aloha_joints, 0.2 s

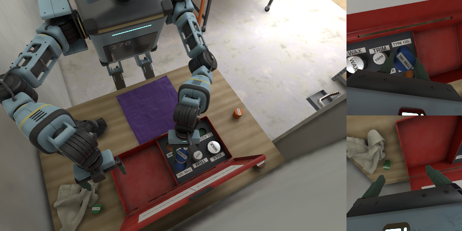R joints 123 39 -89 74 -95 83 -146, 663 -287 997, 27 1 -96, -3 100 1, 110. L joints 100 1 -55 59 46 -85 22, 686 -6 941, 38 -17 -91, -40 -92 0, 49. Torso joints 404. Base. Camera 837 -153 1690, -39 23 -89, 42 91 5
[1.737, 0.010, -0.965, 1.028, 0.805, -1.490, 0.391, 0.45, 2.145, 0.688, -1.552, 1.293, -1.663, 1.443, -2.556, 1.00, 0.404, 0.000, 0.000, 0.000]

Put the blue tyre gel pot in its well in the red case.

[1.733, -0.022, -0.971, 0.950, 0.792, -1.439, 0.365, 0.36, 2.145, 0.688, -1.551, 1.294, -1.662, 1.443, -2.556, 1.00, 0.404, 0.000, 0.000, 0.000]
